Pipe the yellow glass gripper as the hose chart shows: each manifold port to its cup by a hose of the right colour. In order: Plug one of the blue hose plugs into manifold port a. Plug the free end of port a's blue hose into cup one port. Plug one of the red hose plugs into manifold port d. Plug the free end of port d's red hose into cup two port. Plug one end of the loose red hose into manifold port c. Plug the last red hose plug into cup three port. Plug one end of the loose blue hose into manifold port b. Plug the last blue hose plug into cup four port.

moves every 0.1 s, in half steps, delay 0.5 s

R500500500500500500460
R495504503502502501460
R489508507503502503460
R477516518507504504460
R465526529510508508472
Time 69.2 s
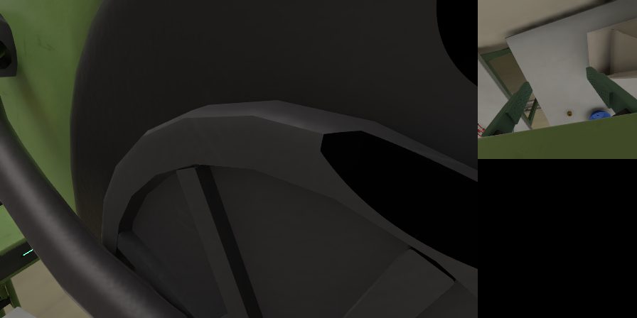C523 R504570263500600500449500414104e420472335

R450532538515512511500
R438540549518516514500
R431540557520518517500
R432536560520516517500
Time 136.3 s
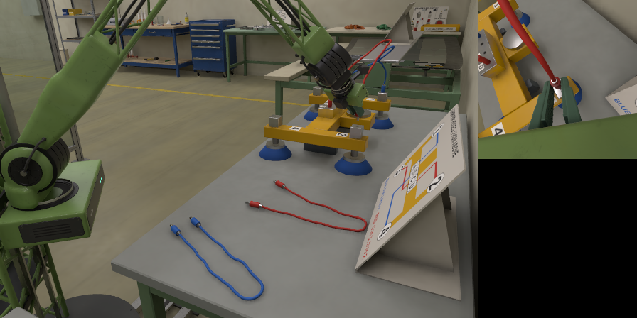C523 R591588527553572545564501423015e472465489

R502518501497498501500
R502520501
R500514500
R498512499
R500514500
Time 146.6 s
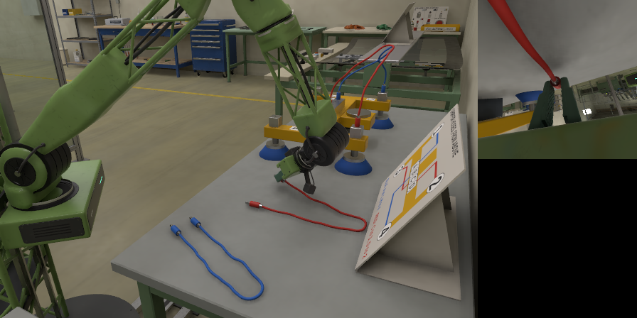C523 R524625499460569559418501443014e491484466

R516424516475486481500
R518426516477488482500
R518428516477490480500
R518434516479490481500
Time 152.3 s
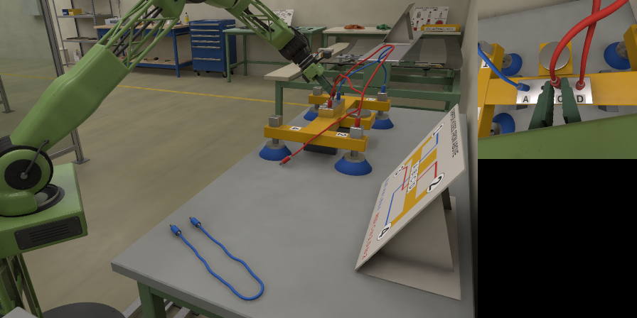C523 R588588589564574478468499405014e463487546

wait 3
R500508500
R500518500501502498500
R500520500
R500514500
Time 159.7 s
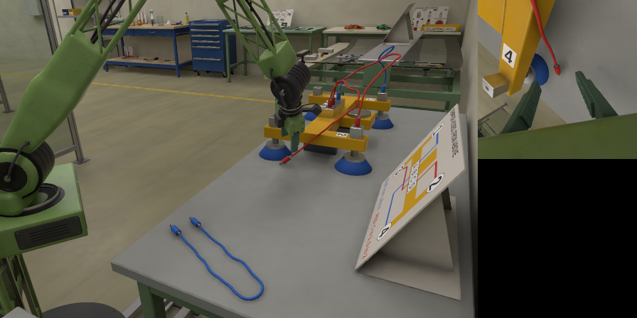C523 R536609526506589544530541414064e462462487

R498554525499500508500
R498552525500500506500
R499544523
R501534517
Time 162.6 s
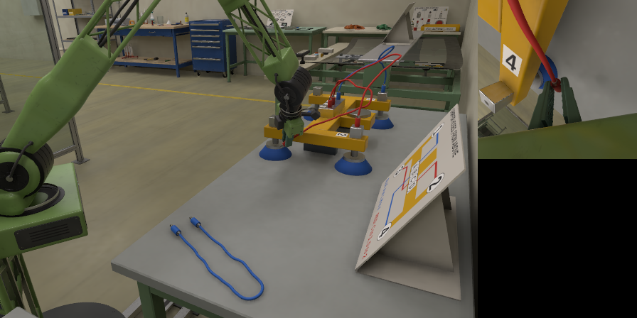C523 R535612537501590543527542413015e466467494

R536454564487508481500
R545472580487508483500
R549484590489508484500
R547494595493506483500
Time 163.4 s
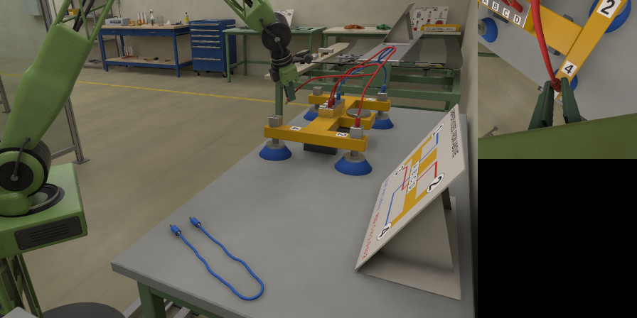C523 R544581556529592527526520406015e441451505

R537498600501502485500
R537500600501500485500
R536498602502500486500
R537498600502500486500
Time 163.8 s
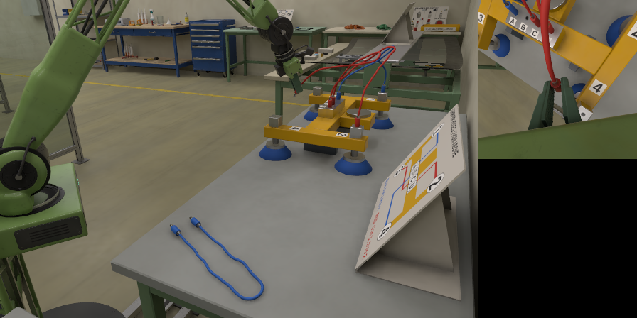C523 R554580578540588524525514404015e445457519

R537500600500500487500
R537500598500500487500
R541500600501500485500
R542500598499502485500
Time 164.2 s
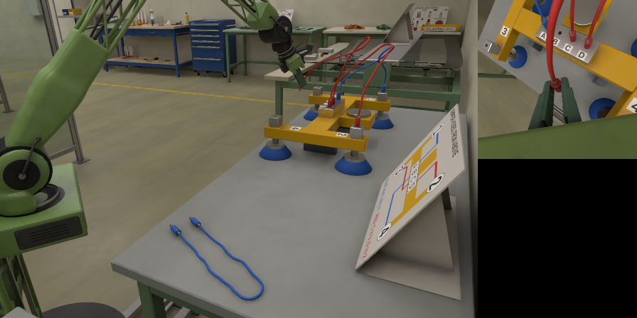C523 R562579601549584524526512404015e448465532

R547500595497504484500
R549500594497504482500
R552500593498506480500
R551502595497508478500
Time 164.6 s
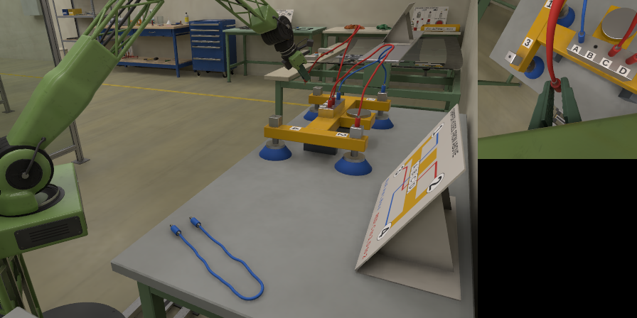C523 R569579620556580524526510404015e451473543

R549504590497508476500
R542514579501508477500
R536522562502508482500
R526528538500504487500
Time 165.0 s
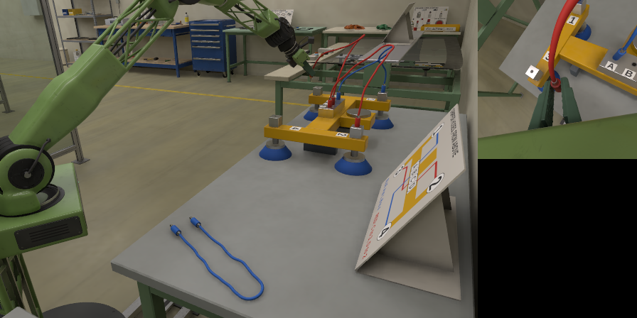C523 R579579642565573521525505403015e456488557

R514524515
R506510502501500498500
hold
hold
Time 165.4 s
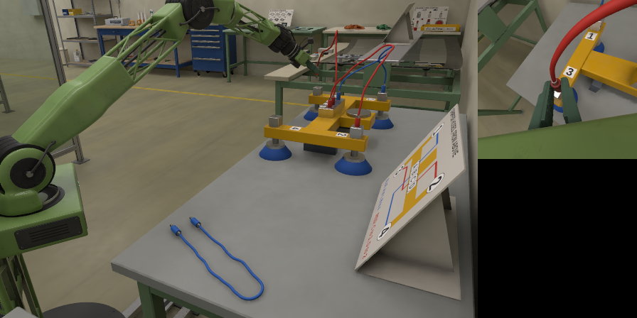C523 R590581662578561515518501402015e460511575

hold
hold
hold
hold
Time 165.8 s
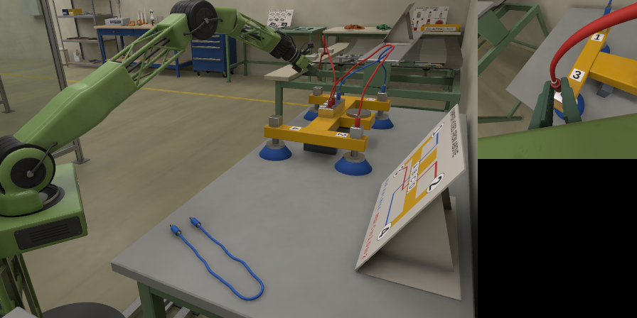C523 R591585665579559515518501402015e462515577

R501502498
hold
hold
hold
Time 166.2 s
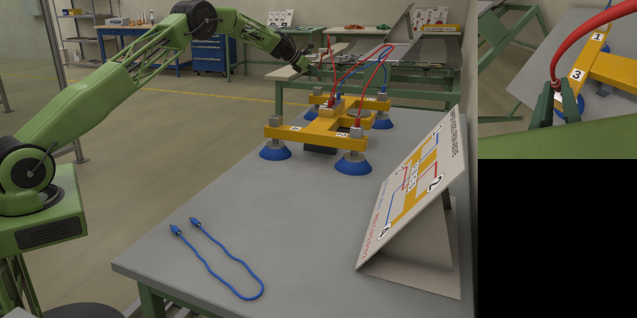C523 R591585664579559515518501402015e462515577

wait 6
R500516500499500504500
R497530501498500506500
R499528502
R500514500499500502500
R500510500
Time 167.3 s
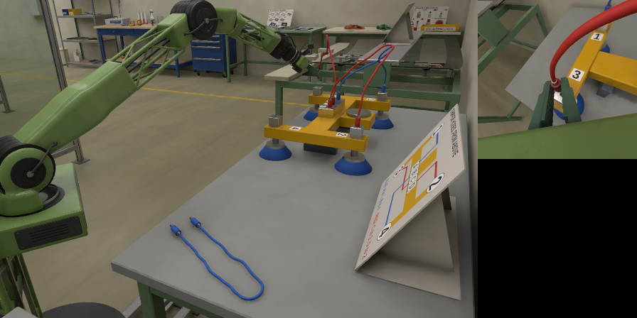C523 R591585664579559515518501402015e462515577

R500510500
R500508500
R500510500
R500514500
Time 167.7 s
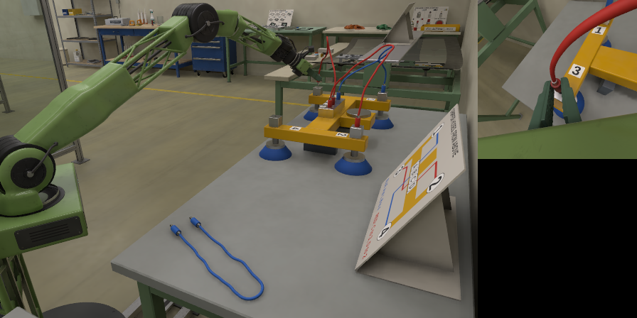C523 R591590664578561514518500402015e463518578

R500518500
R501524498
R501528498
R501526498
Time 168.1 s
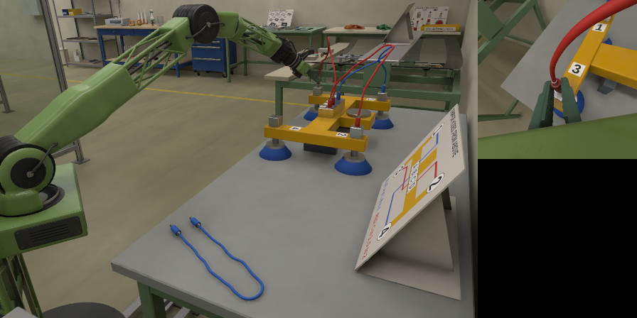C523 R591592664577562514518501402015e463519578

R501530498
R501528498
hold
R501516498
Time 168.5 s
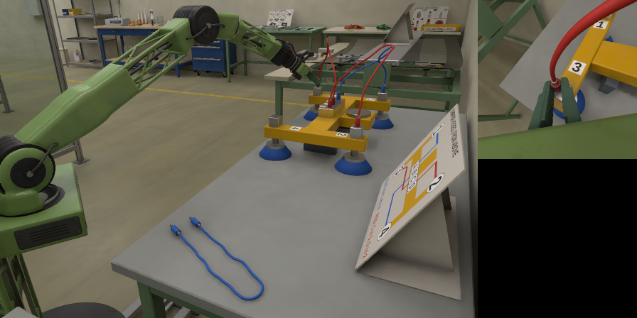C523 R591594664578561515518501402014e463519579

R501508498
R501504498
R501498498
hold
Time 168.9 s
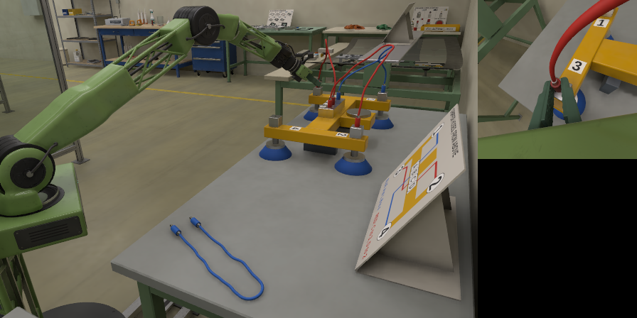C523 R591595664578560515518501402014e463520579

hold
hold
hold
R501498498500500500513
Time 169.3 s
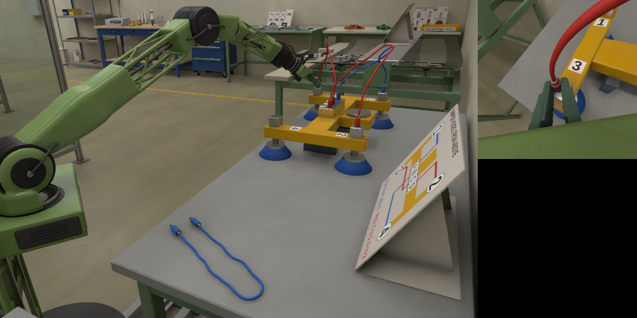C523 R591595664578561514518501402015e463520579

hold
R498498499
hold
hold
hold
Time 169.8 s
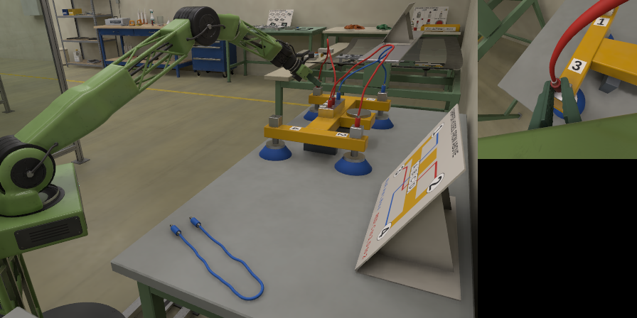C523 R591595664577562515518501402015e464520579

R492494498
R481484494
R465472493502498501500
R454466493501498503500
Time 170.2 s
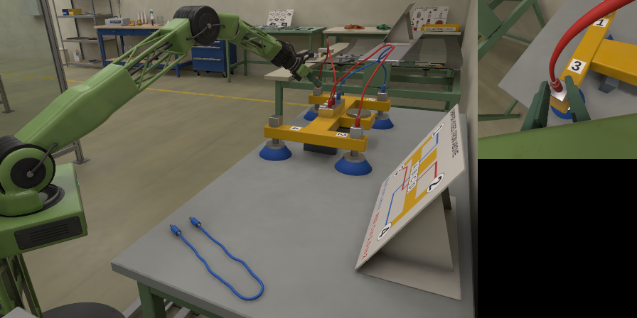C523 R591595664577562514518501402028e463520578

R454468487501498504500
R461478479500500506500
R462492456498504512500
R455502433496508520522
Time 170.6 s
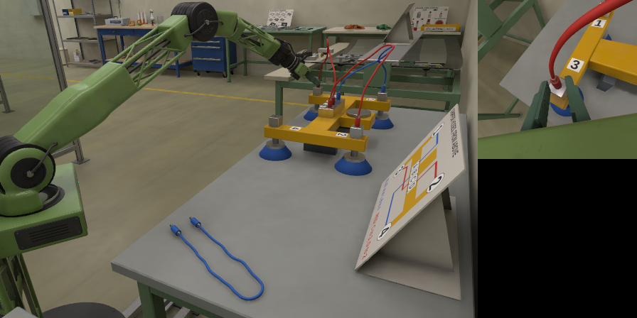C523 R588592663577562515518501402028e462517578

R448510414494512525500
R443516405493512529500
R436518405494512532500
R433516409494512532500
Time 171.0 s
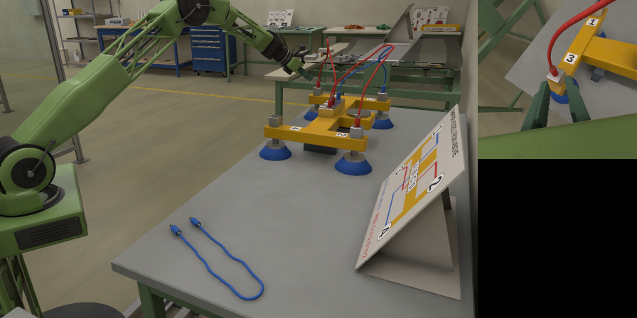C523 R579587659575564516519502402028e456504574

R436514420494510530500
R443512435496510526500
R458510455498506520500
R473506472498504512500
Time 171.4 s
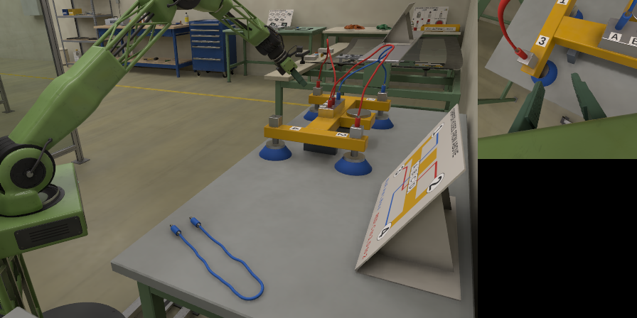C523 R565589637560579506509501400050e451488563

hold
R496500499
R500502500499500502500
hold
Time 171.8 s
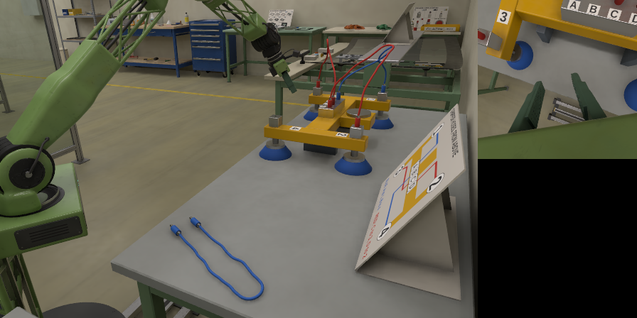C523 R553592623545589501503499400050e448480556

hold
B500499499
B494496490
B483489475
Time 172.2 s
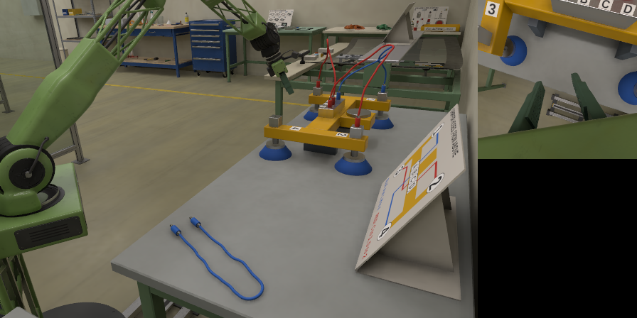C523 R551592622543590500502499400050e448479555

B473480458
B465473445
B461469438
B462467437
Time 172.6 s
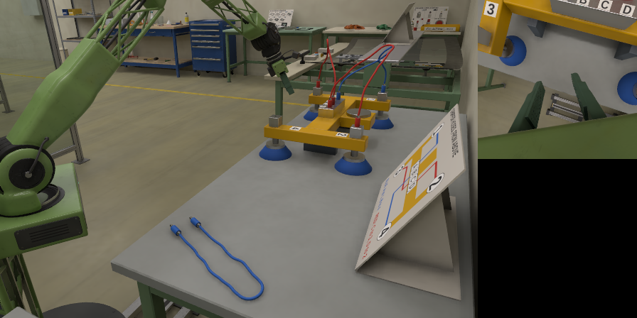C523 R553593618543590499501498400050e449479553

B467467442
B475471451
B483480465
B492490482
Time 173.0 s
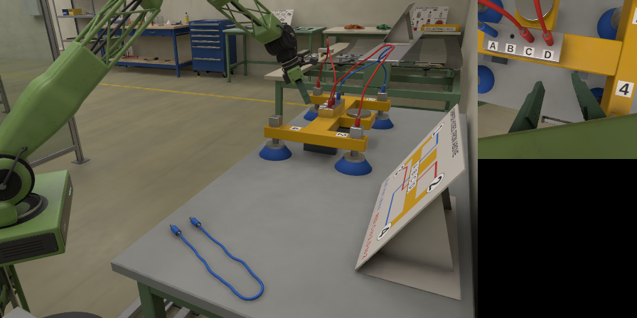C523 R565592567542590492485498401050e453479519

hold
hold
hold
hold
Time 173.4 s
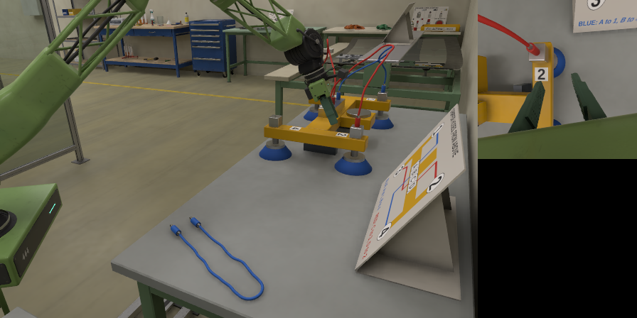C523 R572592517541590487471499404050e454479489

hold
hold
R492502493501502503500
R480502485502502507500
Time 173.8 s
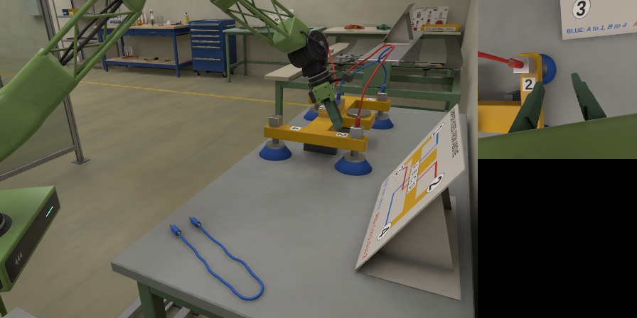C523 R573592512541590486470499405050e454479482

R461502470504504512500
R444506459505508518500
R428506449507510523500
R417508444510510527500
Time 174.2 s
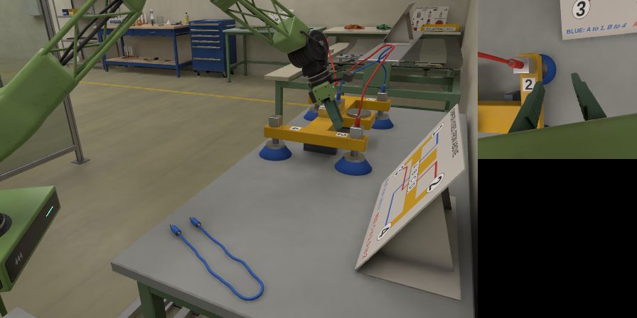C523 R572592511540591486469499405050e454479482

R410508441512510527500
R407506444513510530500
R405506448515512530500
R405506448516512528500
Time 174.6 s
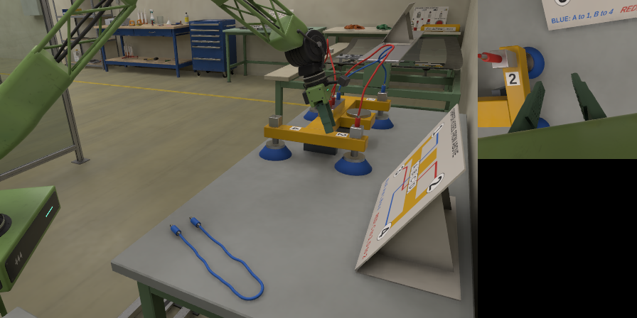C523 R560594503527595488464498407050e450473476

R407506449518512529500
R407504449518512529500
R409506449518514527500
R409506449521514526500
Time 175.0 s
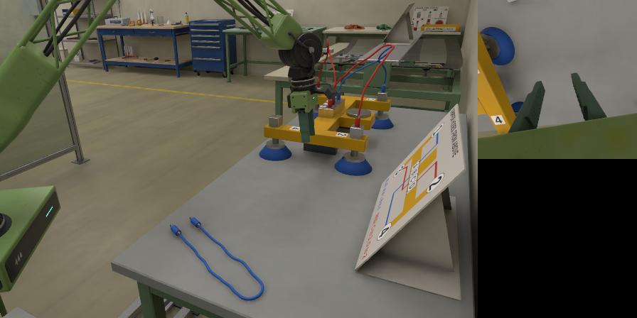C523 R540595490507600496457500410050e445466466

R412508446521516526500
R417510445519518525500
R420514442520518523500
R423518439520518523500
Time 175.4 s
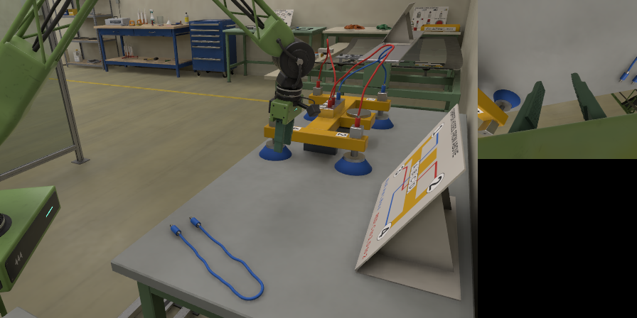C523 R520597479487599510448502414050e441460455

R429522435518520523500
R431526435516520522500
R431530435517522520500
R431532440517522520500
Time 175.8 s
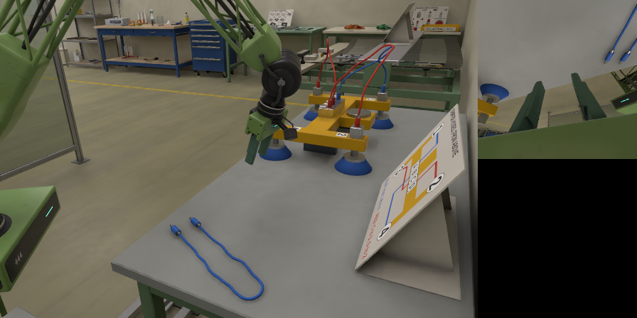C523 R501599467473592528437505422050e439457442

R434540445515522518500
R440548453516522516500
R452554465513516513500
R469556479506510506500
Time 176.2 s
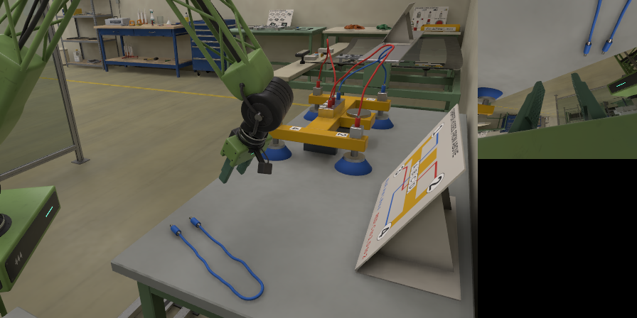C523 R487604455465584542427503432050e440458432

R484544491503506503500
R493526496
R498514499
hold
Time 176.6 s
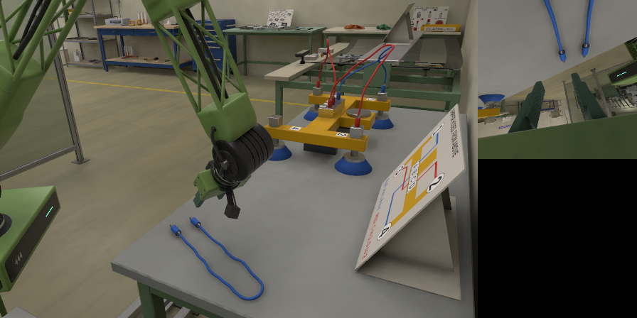C523 R472615443464572559415501447050e447464414

hold
hold
hold
hold
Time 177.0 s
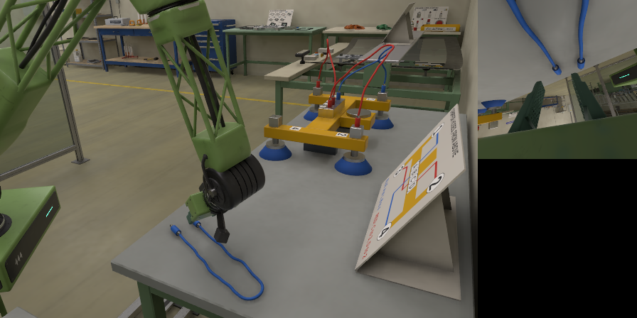C523 R470622442464570561414500449050e452469410

R501500503
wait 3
R497502503500500500480
R495504509499498502500
R491510516499496502500
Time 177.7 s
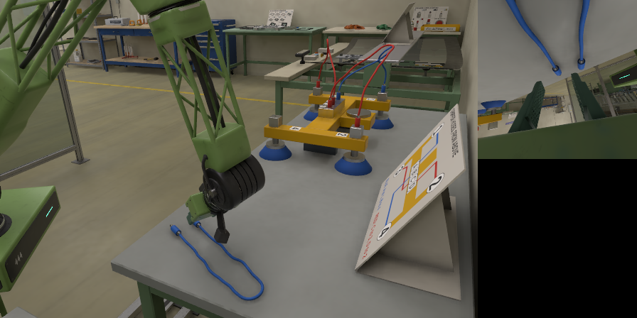C523 R470622442464571561414500449050e452469411

R486516523502494501500
R482524528502492501500
R482530530502492501500
R483530526
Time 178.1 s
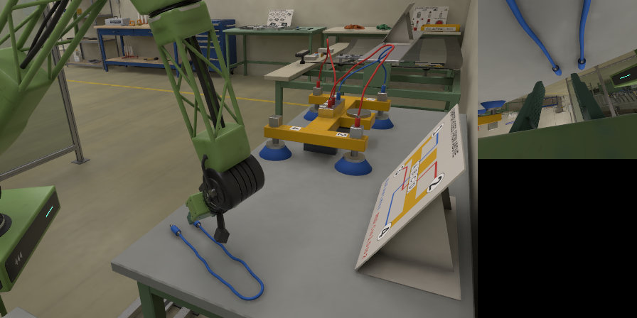C523 R470622442464571561414500449044e452469411

R487526519500498500500
R492520510
R496514505500498500500
R497506501
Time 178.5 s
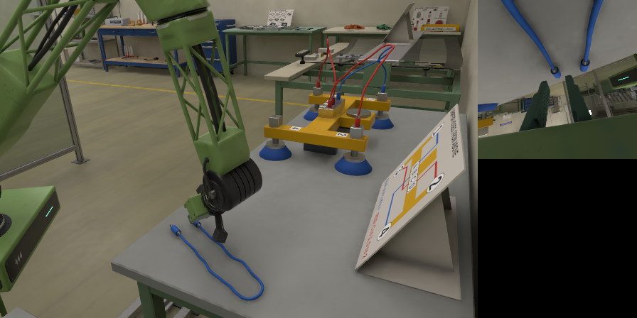C523 R466627449460570559417500444030e457473416

hold
hold
R500500500500500500494
hold
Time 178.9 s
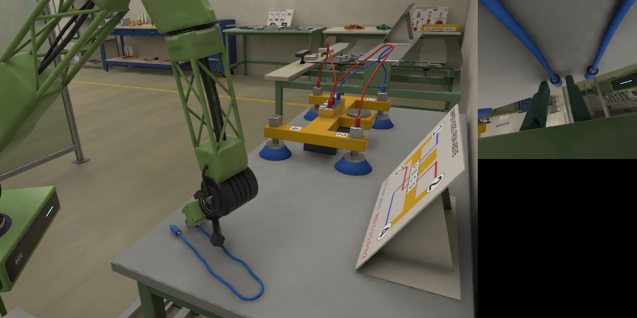C523 R464632451459570559418500443030e460476418

hold
hold
R500500500500500500476
hold
hold
